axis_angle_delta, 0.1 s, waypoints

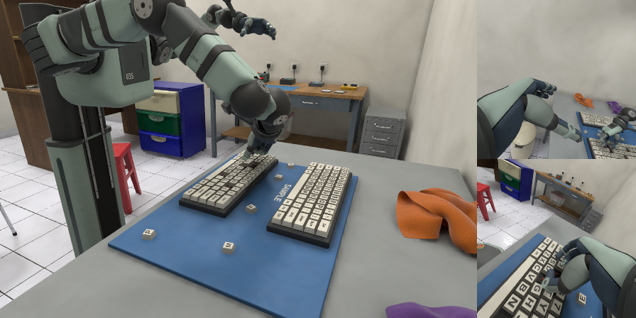R 492 -123 49, -44 9 -90, 22 98 0, 15, tips 14 20 91, 14 59 92, 5 37 62, -8 34 55. L 446 223 343, 22 -88 -42, -98 -20 -9, 81, tips 13 10 103, 18 -89 104, 3 -89 105, -11 -90 102. Base. Camera 620 -776 311, -21 90 -37, 97 23 0

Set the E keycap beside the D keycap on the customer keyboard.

right position: 0.9 -0.7 1.7; rotation: 0.26 0.29 0.92 0.6; gripper: 1.6; thumb: 0.0 0.0 0.0; index: 0.0 0.0 0.0; middle: 0.0 0.0 0.0; ring: 0.0 0.0 0.0
left position: -0.1 0.0 0.0; rotation: 0.64 -0.76 0.04 0.1
base: 0.0 0.0 0.0
